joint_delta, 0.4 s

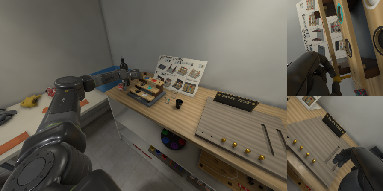R joints 125 82 -96 127 88 -72 32, 400 -300 233, 9 2 -100, 96 26 9, 72, tips 15 3 125, 24 90 126, 6 90 125, -10 40 66, -21 39 59. L joints 99 67 -107 66 109 -13 -81, 658 576 140, 66 55 -51, -66 75 -5, 2, tips 18 -35 106, 19 -59 107, 7 -45 63, -11 -43 56, -22 -41 51. Torso joints 286. Base. Head 37 34. Camera 85 54 512, 63 50 -59, 60 -80 -3

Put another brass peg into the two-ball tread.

Rt500500500i500500500m500500500r500500499l500500499 L488497520491522483476498t501494497i501505498m500500500r500500500l501500500 B500500500
